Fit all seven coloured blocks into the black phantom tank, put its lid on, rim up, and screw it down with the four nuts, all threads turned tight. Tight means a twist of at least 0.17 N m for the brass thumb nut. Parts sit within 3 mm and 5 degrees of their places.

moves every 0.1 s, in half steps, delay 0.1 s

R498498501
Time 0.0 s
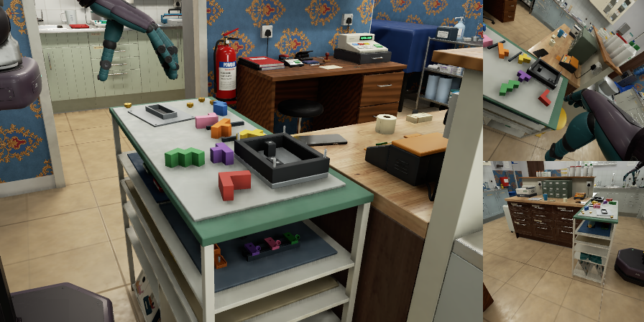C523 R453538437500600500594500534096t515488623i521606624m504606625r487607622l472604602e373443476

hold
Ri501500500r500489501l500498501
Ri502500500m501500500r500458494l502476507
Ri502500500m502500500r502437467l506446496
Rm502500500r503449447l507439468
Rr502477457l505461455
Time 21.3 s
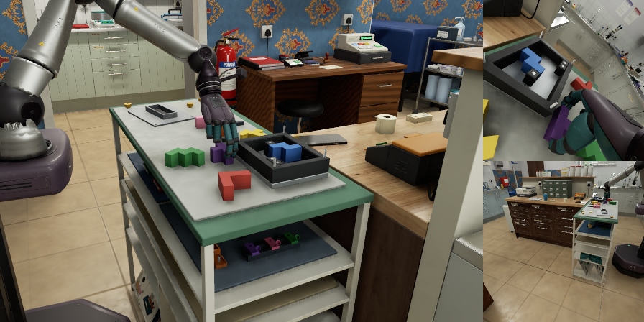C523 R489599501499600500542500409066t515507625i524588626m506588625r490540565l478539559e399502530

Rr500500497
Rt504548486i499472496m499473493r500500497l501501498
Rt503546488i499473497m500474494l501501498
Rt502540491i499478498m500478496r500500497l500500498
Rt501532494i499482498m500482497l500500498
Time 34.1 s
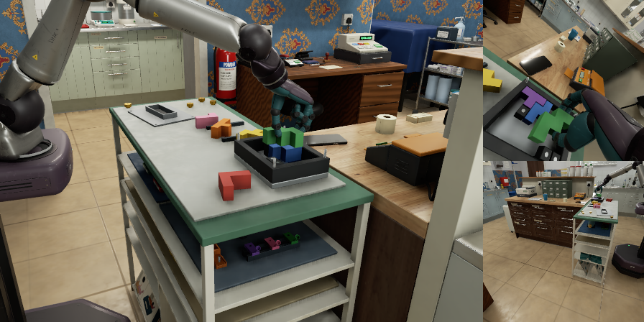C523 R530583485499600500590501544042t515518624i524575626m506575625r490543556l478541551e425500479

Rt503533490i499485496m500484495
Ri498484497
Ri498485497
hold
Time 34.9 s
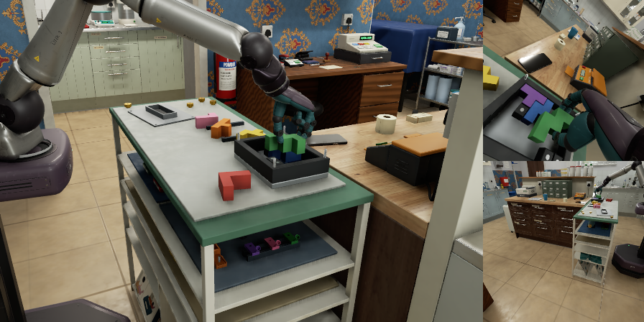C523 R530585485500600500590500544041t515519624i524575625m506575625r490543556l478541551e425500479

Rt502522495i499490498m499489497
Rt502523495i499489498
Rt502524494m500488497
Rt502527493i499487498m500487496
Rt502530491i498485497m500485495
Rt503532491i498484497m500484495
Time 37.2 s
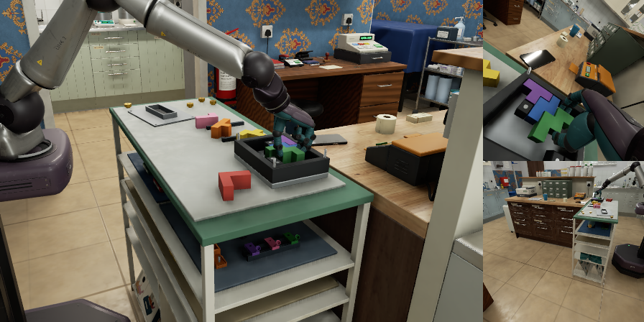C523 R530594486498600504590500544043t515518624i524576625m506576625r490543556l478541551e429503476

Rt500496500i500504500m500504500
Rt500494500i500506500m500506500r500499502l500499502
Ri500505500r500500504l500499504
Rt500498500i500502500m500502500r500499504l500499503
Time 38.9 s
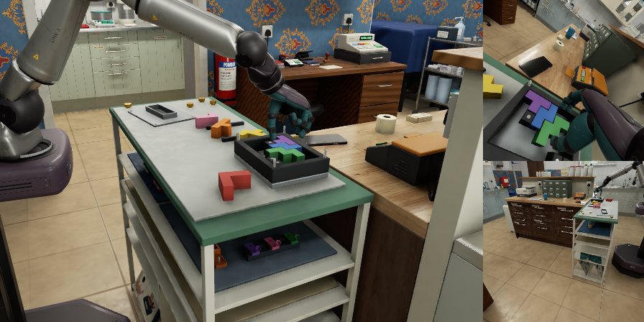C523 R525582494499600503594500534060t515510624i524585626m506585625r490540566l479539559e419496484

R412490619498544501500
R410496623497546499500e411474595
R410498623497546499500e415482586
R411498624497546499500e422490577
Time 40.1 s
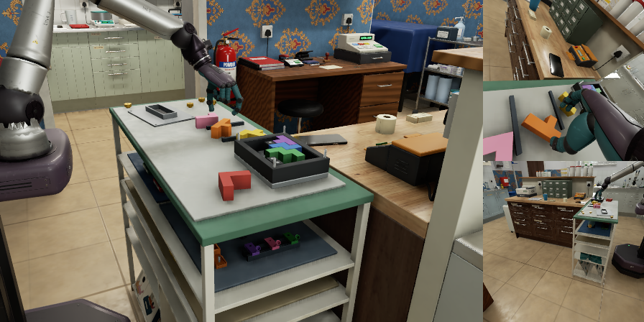C523 R486589549501600499593499463061t515509624i524585626m506585625r490540566l479539559e387496526

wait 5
R499498498
hold
hold
R501512497
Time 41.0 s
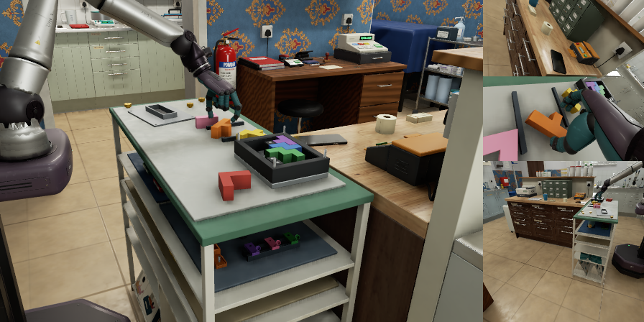C523 R486592549500600499593499463061t515509624i524585626m506585625r490540566l479539559e388496527

R501526497503500501500
R501536497
R501534497
R500522496
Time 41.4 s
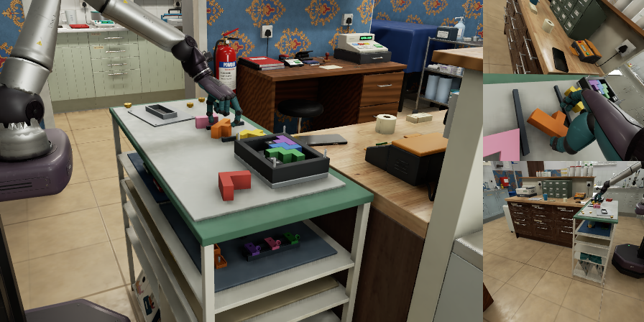C523 R486597549500600500593500463061t515509624i524585626m506585625r490540566l479539559e389498529

R498510496
hold
R499500498t500506500i500494500m500494500
Rt500512500i500488500m500488500
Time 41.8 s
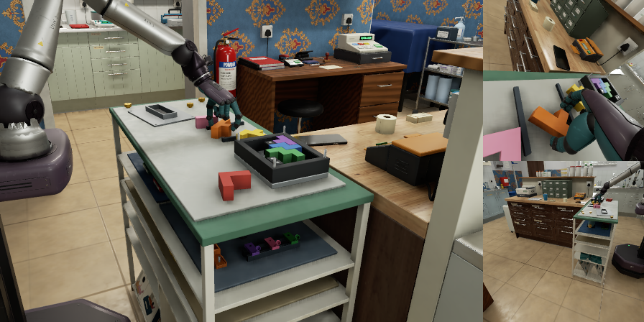C523 R486598549500600500593500463059t515510624i524584626m506584625r490540566l479539559e390499530

hold
Rt500511498i499495499m500495499r500500499
Rt502526493i498489497m500490496r500500497l500500498
Rt504542484i498481495m500482493
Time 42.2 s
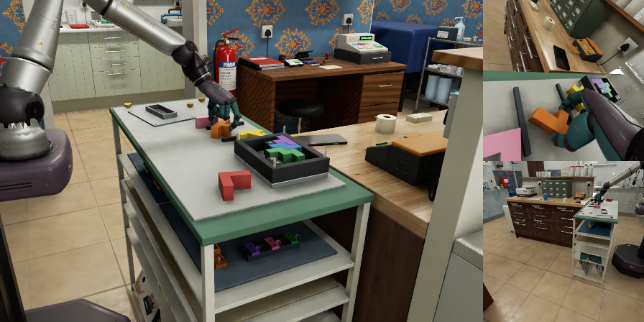C523 R486599549500600500593500463042t515519624i523576625m506576625r490540565l479539559e390499530

Rt505544482i498477494m499479492r500500497l501500497
Rt505544482i498475494m499476492r500500497
Ri498474493r500500497l501501498
Rt504541484i498476494m500478493r500500497l500501498
Rt503536487i498481495m500482494r500500497l500500498
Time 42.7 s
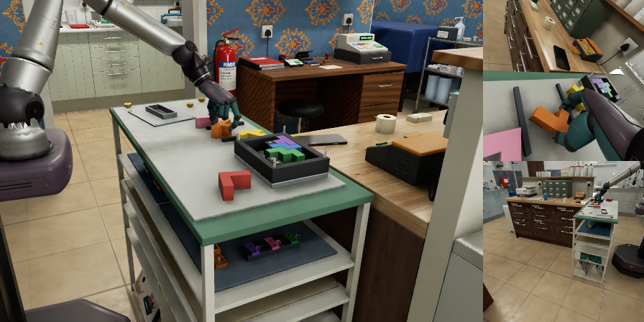C523 R486599549500600500593500463041t515520624i524575625m506575625r490540561l479540555e390499530

Rt502530491i498485497m499486496l500500498
Rt501523494i499488498m499489497r500501497l500501498
Rt501519496i499490499m499491498l500501498
R500498496t501516497i499492499m500492498l500501498
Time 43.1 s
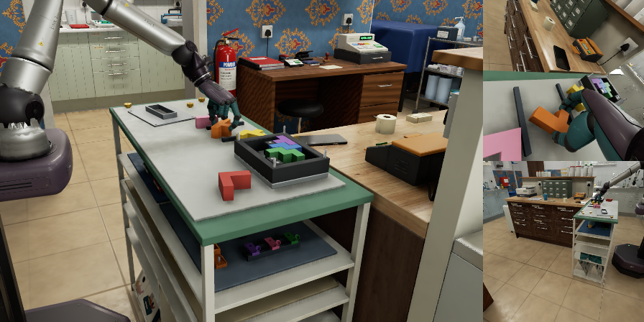C523 R487599549500600500593500463042t515519624i524576625m506576625r490541557l479541552e390499530

Rt501516497i499491499r499501499
Rt502522495i499489498m500489497
Rt503531492i499484497m499485496r499502499
Rt503537488i498481495m499482494
Rt503537487
Rt503536488
R498478496t503534489i499483496m500483495
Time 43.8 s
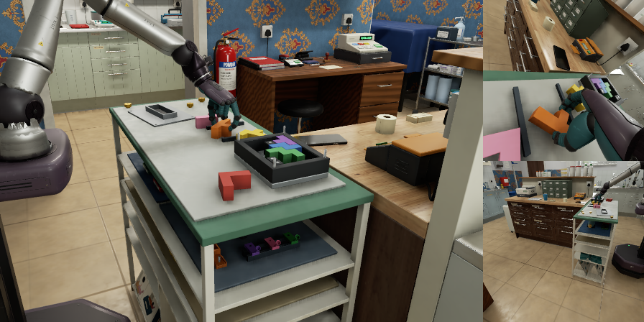C523 R487599549500600500593500463041t515519624i523575625m506575625r490543556l478541551e390499530

R498446496t503533490m500484495
R500414496t503530491i499485497m500486496
R501394490500496500500t502526493i499487498m500488497
R513400470500488500500t502523494i499489498m499489497
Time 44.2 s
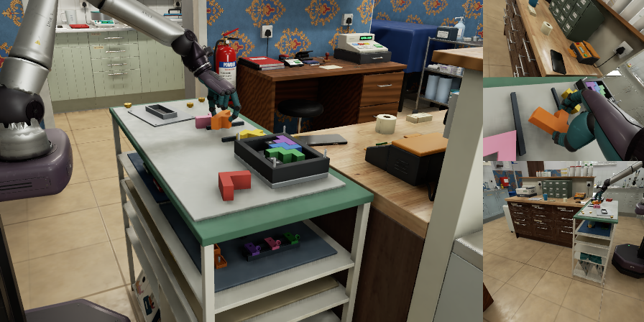C523 R487587548500600500593500464041t515519624i524575625m506576625r490543556l478541551e387494524

R530422434500474500500t502521495i499490498m499490497
R546450402500460500500t502519496
R555474381500450500500t502520495
R558490377500448500500t502526493i498487497m500487496
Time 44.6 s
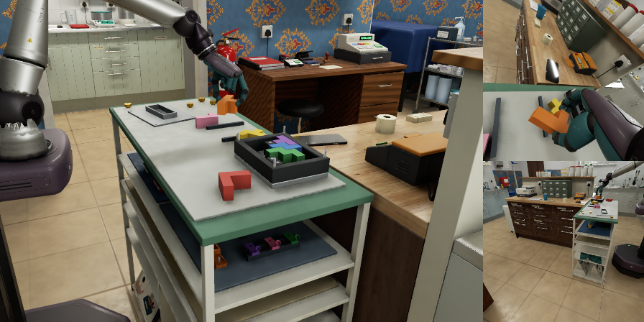C523 R494576534499600500599501484042t515519624i524575625m506575625r490543556l478541551e390488509

R555496381502450499500t502530491i498485497m500486496
R554496386501452497500t503536488i498482496m500483494
R550496388501454497500t503538487i499481496m499482494
R551496390499454498500t503537487
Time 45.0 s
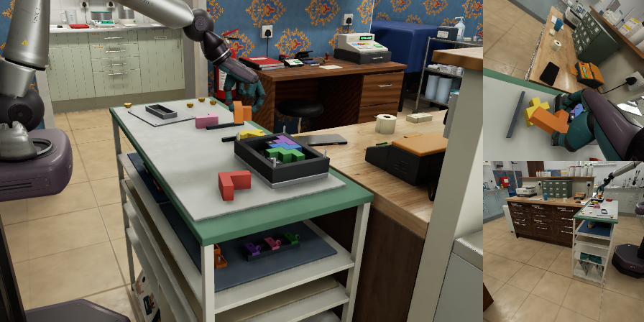C523 R503576514499600500599501513041t515519624i524575625m506575625r490543556l478541551e398486494

R551502390501456497500t503535489i498482496m499483495
R549512393502456499500t503531490i498484496m500484495
R541526409502464499500t502528492i498486497m500487496
R528544439500474500500t502524494i499488498m500488497
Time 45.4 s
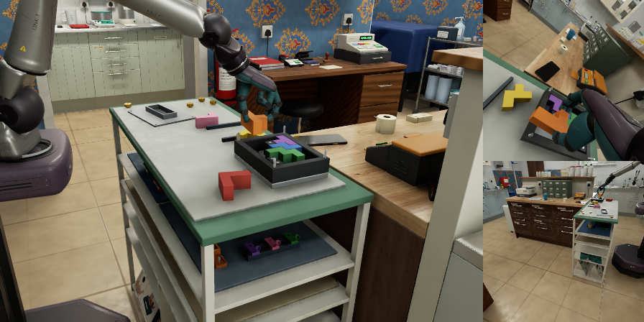C523 R512578496500600500592500538041t515519624i524575625m506575625r490543556l478541551e408489480

R512548468t502523495i499489498m500489497
R502532487t502521495
Ri499490498m500490497
Rt502523495i499489498m499489497
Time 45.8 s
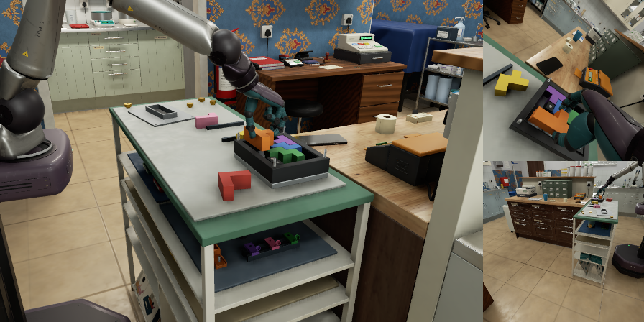C523 R514585492500600500590500544042t515519624i524575625m507575625r490543556l478541551e412492476

Rt502529492i499486497m499486496
Rt503534490i499483497m499484495
Rt503534489i499483496m500483495
hold
Rt503532490i498484496m499484495
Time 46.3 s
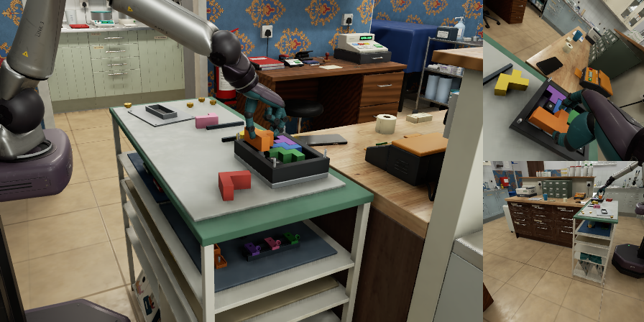C523 R514585492500600500590500543041t515519624i524575625m507575625r490543556l478541551e412492476

Rt502531491i498485497m499485495
Rt502528492i498486497m499486496
Rt502526493i499487497m500487496
Rt502525494i499488498m500488497
Rt502524494
hold
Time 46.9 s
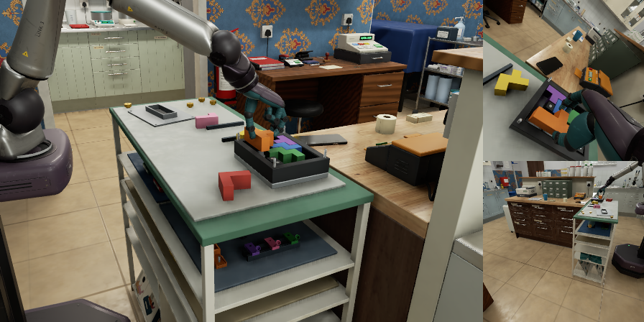C523 R514585492500600500590500543042t515519624i524576625m506576625r490543556l478541551e412491476

Rt502523495i499488498m499489497
R498500501t502524494m499488497
Rt502526493i499487497m500487496
Rt502527493m500487496
Rt502529492i499485497m500485496
Rt502531491m499485495
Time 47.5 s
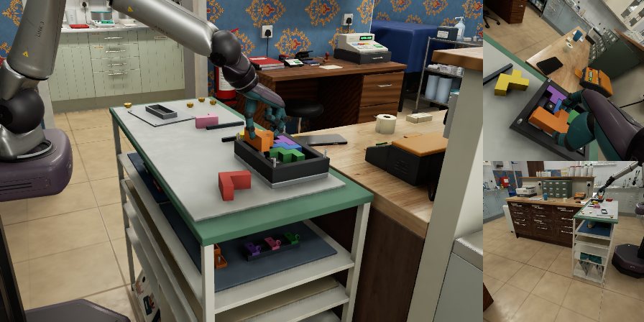C523 R514585492500600500590500543041t515519624i524575625m506575625r490543556l478541551e412492476

Ri498484497
Rt503531491i498485497
R496500502
R497502504502498499500
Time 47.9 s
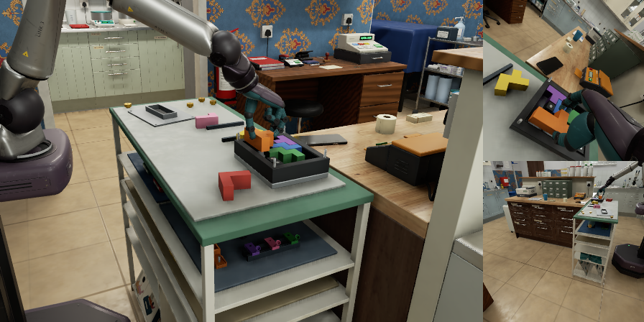C523 R514585492500600500590500543041t515519624i524575625m506575625r490543556l478541551e412492476

R497506504t503529492m500486496
R498508501
R497510499
R497510499
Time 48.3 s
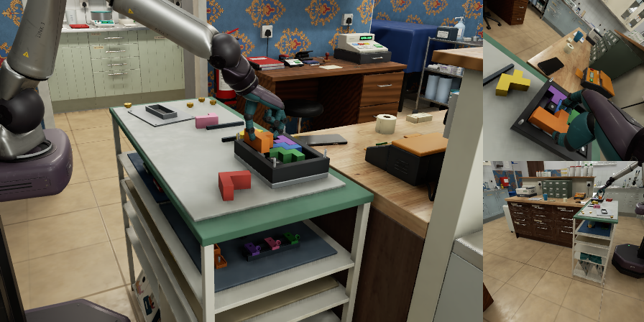C523 R514586493500600501590500544041t515519624i524575625m506575625r490543556l478541551e413492475

R497508499t502528492i499486497
hold
hold
hold
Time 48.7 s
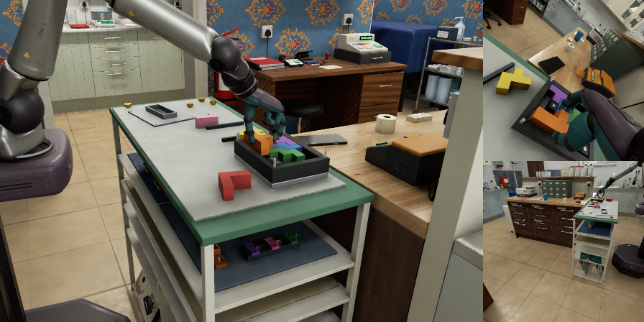C523 R513588493500600501590500544041t515519624i524575625m506575625r490543556l478541551e414492475

R497512499
R497524499503500501500t501521495i499490498m499490497
R499524498t500507499i500497499m500497499
R499512498t500499500i500501500m500501500
Rt500497500i500503500m500503500
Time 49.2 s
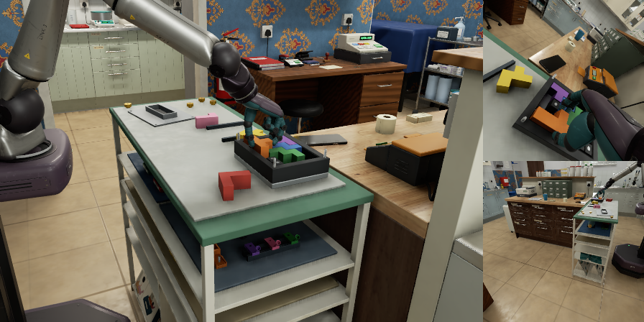C523 R514591493499600502590500544044t515518624i524576625m506576625r490543556l478541551e415493474

Rt500495500i500505500m500505500
Rt500493500i500507500m500507500r500498504l500500503
Ri500503500m500503500r500499504l500499503
Rt500497500r500498507l501498506
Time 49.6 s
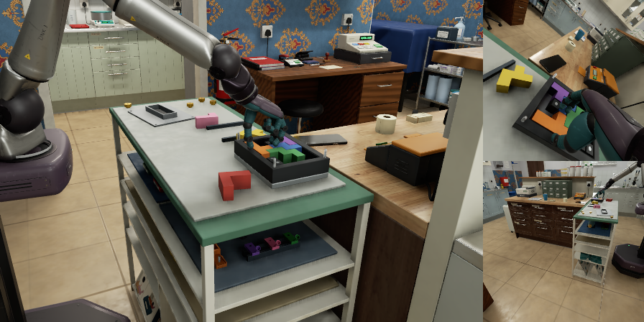C523 R513591493499600502590500544055t515512624i524582625m506582625r490542558l478541552e415493474

Ri499499500l500499503
Rt500501500r500500503l500500503
Rr500500502l500500502
Rr500500502
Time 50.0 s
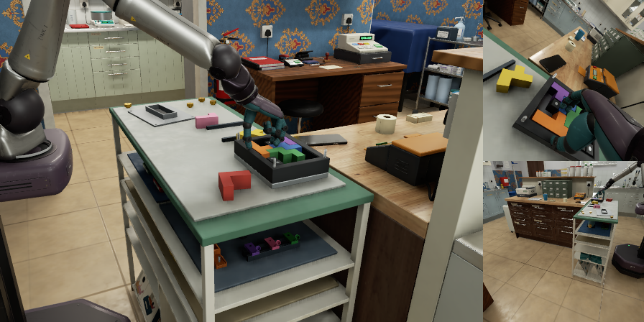C523 R513591493499600502590500544056t515511624i523582625m506582625r490541564l478540558e415493474

Rt500501500
Rr500500502l501500501
R497494499
R501476497501500497500
R507456492502500495500i500501500l500499501
R526454472506500485500
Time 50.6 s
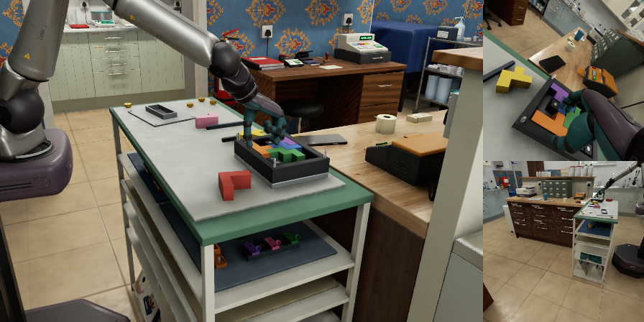C523 R514587492502600503590497544056t515512624i523582625m506582625r490541566l479539560e414493474

R545470453509500475500
R547504449509500475500
R535532460507500480500
R518544479
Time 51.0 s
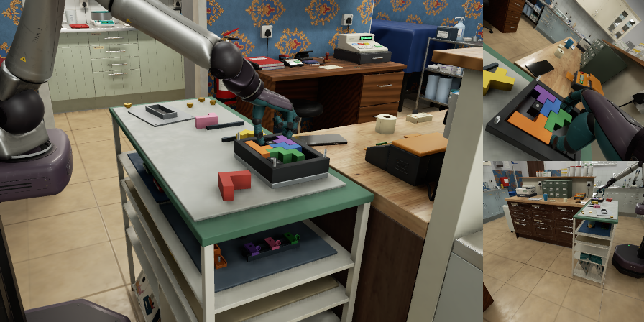C523 R522587485514599507588485544056t515512624i523583625m506582625r490541566l478539560e416495464

R505540493
R498526501
R496512505
R496502505
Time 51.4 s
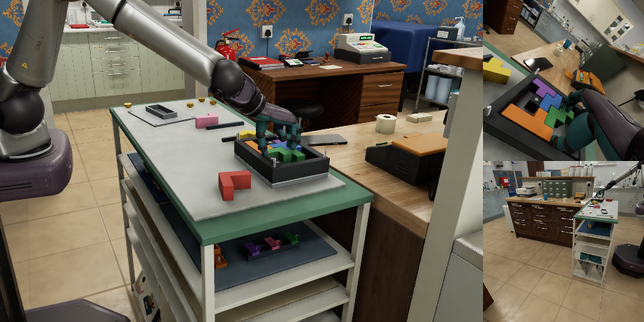C523 R523592485516598508588483544056t515512624i523583625m506582625r490541566l478539560e418498460

R494496506
R496486505
R499474503t501499500
R511460499m500501500
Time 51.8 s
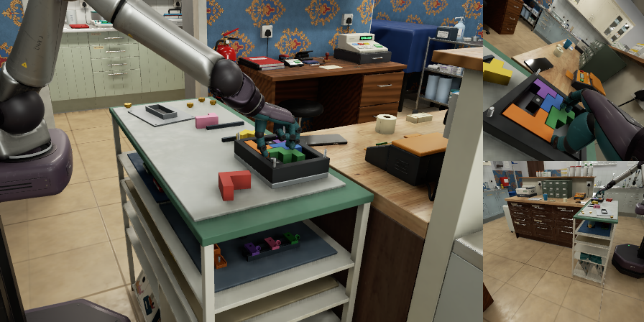C523 R522591485516598508588482544056t515512624i523583625m506582625r490541566l478539560e417497461

R523454496
R551462497
R571478495
R567510497
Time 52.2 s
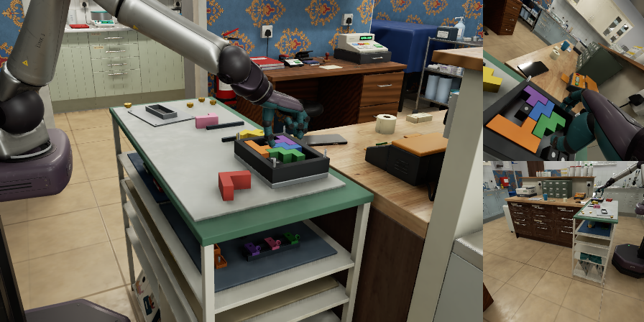C523 R530584485516598508588483544057t515511624i523583625m506583625r490541566l478539560e421498465

R545536498
R520544498
R506538499
R496524502
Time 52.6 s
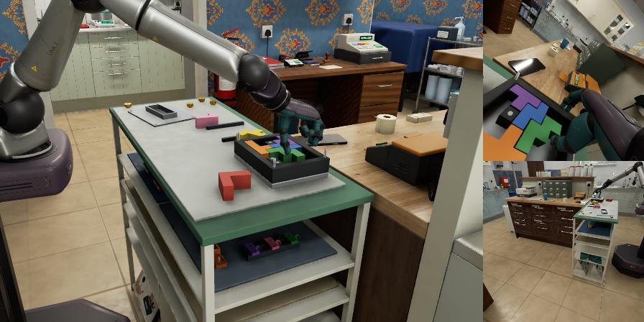C523 R536591484515599508588483544057t515511624i523583625m506583625r490541566l478539560e427503463

R494510506
R496490505
R498476501
R500476500
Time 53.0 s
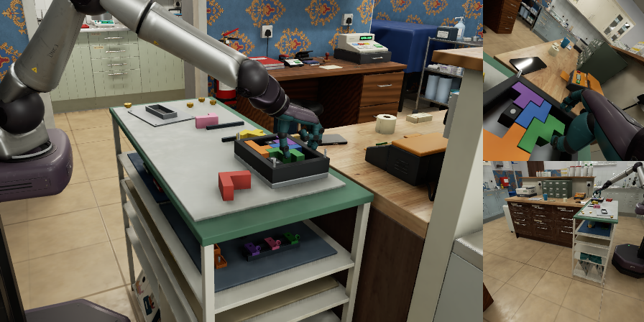C523 R536590485516598508588483544057t515511624i523583625m506583625r490541566l478539560e427503464

R497486499
hold
hold
hold
R494466510498498501500e489486522
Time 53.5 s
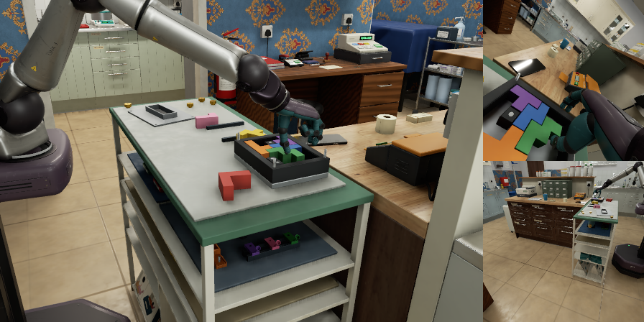C523 R536589485516598508588483544057t515511624i523583625m506583625r490541566l478539560e426503464

R485440527498492501500t500498500i500502500m500502500e478474535
R464440568495480503500e471470543
R443466604490468508500e475476541
R430488630490462510500e480482543
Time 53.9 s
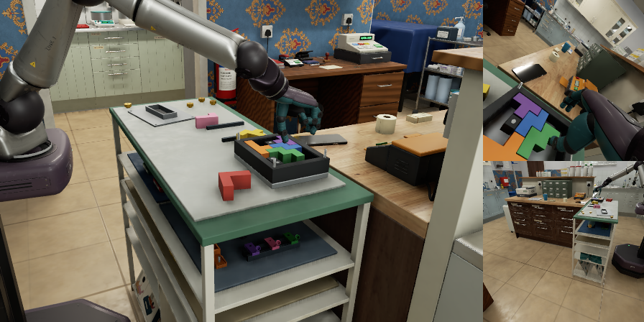C523 R532581492514599507585484550060t515509624i523584625m506584625r490541566l478539560e422498470

R426496639491458512500e486486544
R425498642491458512500
R427502638491458512500
R435512622492462511500
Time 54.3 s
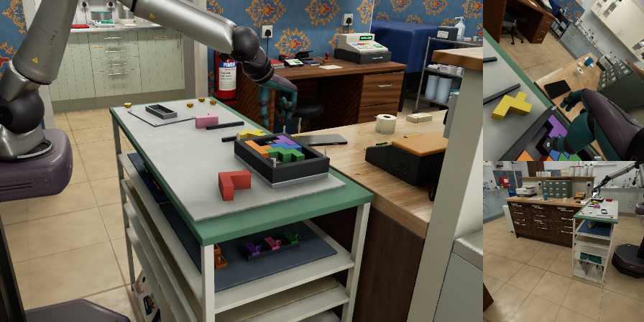C523 R520581516506600503570494571060t515509624i523584625m506584625r490541566l478539560e420496478

R446528598496468509500
R464548563498480505500
R481558531499490503500
R492546511
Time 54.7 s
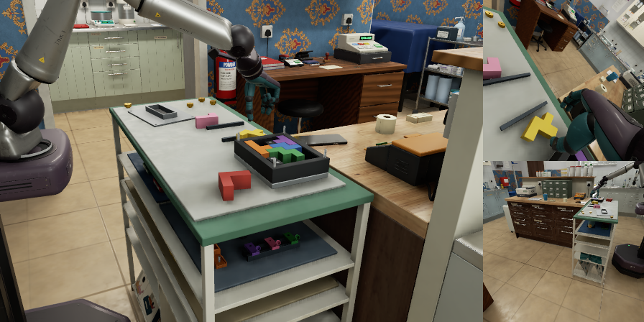C523 R511587532501600500557499582060t515509624i523584625m506584625r490541566l478539560e423498482

hold
hold
R499500498500500500500
hold
